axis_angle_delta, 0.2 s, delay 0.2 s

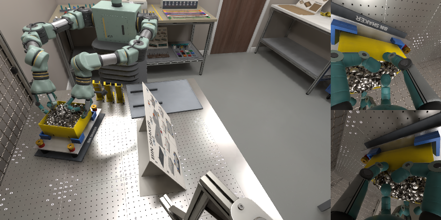R 729 -146 144, 42 9 -90, -54 83 -17, 11, tips 0 -2 148, 17 10 108, -16 10 108. L 730 22 145, 42 -6 -91, 52 84 18, 10, tips 0 1 147, 17 -9 108, -16 -10 108. Base. Camera 1279 432 767, -72 -4 -69, -12 99 6

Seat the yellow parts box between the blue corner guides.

right position: -0.5 1.7 3.3; rotation: 0.75 -0.12 0.65 1.4; gripper: 2.5; thumb: 0.0 2.6 -1.8; index: 0.0 0.0 0.0; middle: 0.0 0.0 0.0
left position: -0.5 -1.5 3.3; rotation: -0.54 -0.17 -0.82 1.9; gripper: 2.6; thumb: 0.0 -2.6 -1.9; index: 0.0 0.0 0.0; middle: 0.0 0.0 0.0
base: 0.0 0.0 0.0
